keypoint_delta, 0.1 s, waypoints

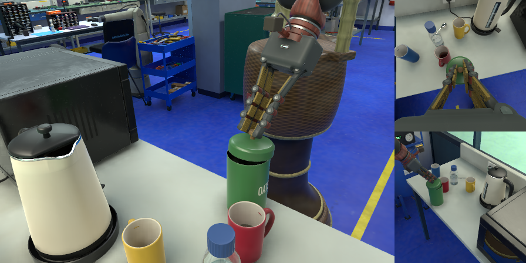R 99 259 497, -46 82 -34, -63 -3 78, 15. Camera 453, -2 47 88, 100 4 0

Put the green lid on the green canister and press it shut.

R496510498490500512509500489
